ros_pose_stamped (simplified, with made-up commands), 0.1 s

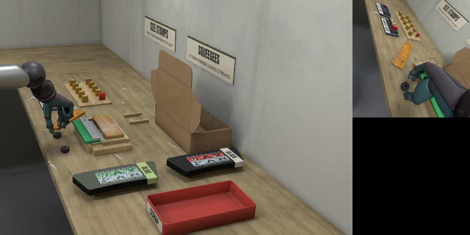R 496 5 42, 0 1 -100, 52 86 0, 35, tips 15 22 125, 24 72 126, 6 72 126, -10 40 66, -21 39 59. Base. Camera 676 -1388 631, 14 92 -37, 99 -14 4
pose: {position: {x: 0.4957, y: 0.0051, z: 0.0421}, orientation: {x: -0.269, y: -0.963, z: -0.002, w: 0.001}}
gripper: {position: 0.0351}
thumb: {thumb_x: 0.0153, thumb_y: 0.0219, thumb_z: 0.1246}
index: {index_x: 0.0241, index_y: 0.0719, index_z: 0.1255}
middle: {middle_x: 0.0061, middle_y: 0.0721, middle_z: 0.1257}
ring: {ring_x: -0.0099, ring_y: 0.0401, ring_z: 0.0659}
little: {little_x: -0.0211, little_y: 0.0387, little_z: 0.0592}
base: {forward: 0.0000, left: 0.0000, turn_left: 0.000}

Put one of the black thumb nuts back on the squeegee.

pose: {position: {x: 0.4955, y: 0.0056, z: 0.0365}, orientation: {x: -0.269, y: -0.963, z: -0.003, w: 0.001}}
thumb: {thumb_x: 0.0152, thumb_y: 0.0221, thumb_z: 0.1246}
middle: {middle_x: 0.0061, middle_y: 0.0720, middle_z: 0.1257}
ring: {ring_x: -0.0099, ring_y: 0.0402, ring_z: 0.0654}
little: {little_x: -0.0207, little_y: 0.0390, little_z: 0.0583}
base: {forward: -0.0001, left: 0.0000, turn_left: 0.000}
